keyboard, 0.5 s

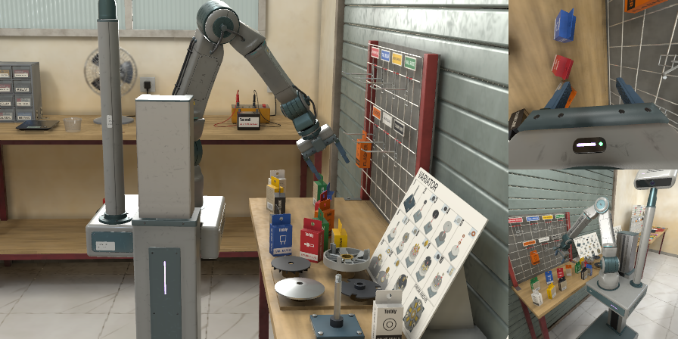R 239 475 1940, 52 85 9, 85 -53 4, 86. Base. Camera 674, 0 24 97, 100 -1 0

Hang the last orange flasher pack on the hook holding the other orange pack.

> a12 f22 s41 k12 q23 j18 x18
